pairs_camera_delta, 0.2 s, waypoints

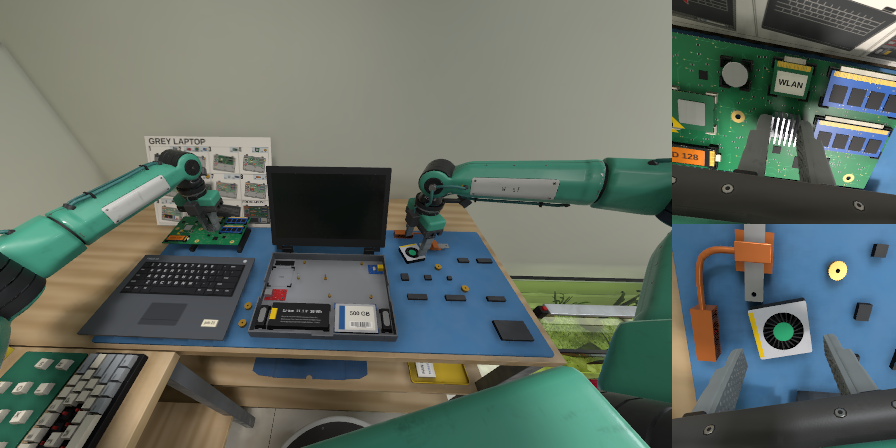R 231 51 653, -1 75 66, 23 65 -73, 70. L -393 6 709, 1 75 66, 100 1 -3, 23. Base. Camera 1340, 0 -75 -66

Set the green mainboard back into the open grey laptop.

R: position x=+0 y=+0 z=+0 | L: position x=+8 y=+4 z=-21 rotation rx=-0.1 ry=+0.0 rz=+0.0 grip=-23 | base forward=+0 left=+0 turn_left=+0.0
